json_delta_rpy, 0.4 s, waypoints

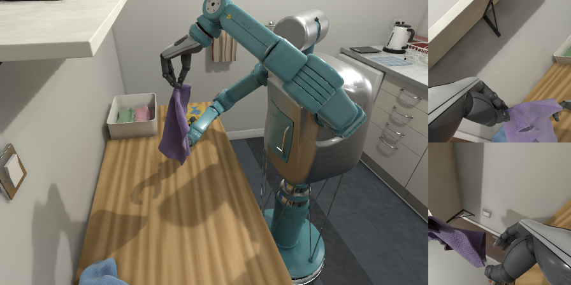R 531 8 209, -17 91 38, 98 19 0, 44, tips 15 17 124, 21 76 126, 4 77 125. L 540 106 492, 9 -2 -100, -98 20 -9, 0, tips 15 -38 125, 22 -51 126, 5 -40 121. Base. Camera 604 815 772, -20 -80 -56, -97 24 0

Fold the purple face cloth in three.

{"right": {"position": {"x": 0.5, "y": -2.2, "z": -0.1}, "thumb": {"thumb_x": 0.1, "thumb_y": -0.2, "thumb_z": 0.0}, "index": {"index_x": 0.0, "index_y": -0.2, "index_z": -0.4}, "middle": {"middle_x": 0.0, "middle_y": -0.7, "middle_z": 0.1}}, "left": {"position": {"x": -0.6, "y": -1.2, "z": 0.5}, "thumb": {"thumb_x": 6.4, "thumb_y": -43.2, "thumb_z": -24.5}, "index": {"index_x": -4.5, "index_y": 29.1, "index_z": -16.2}, "middle": {"middle_x": 0.0, "middle_y": 3.8, "middle_z": -2.9}}, "base": {"forward": 0.0, "left": -0.4, "turn_left": 0.0}}
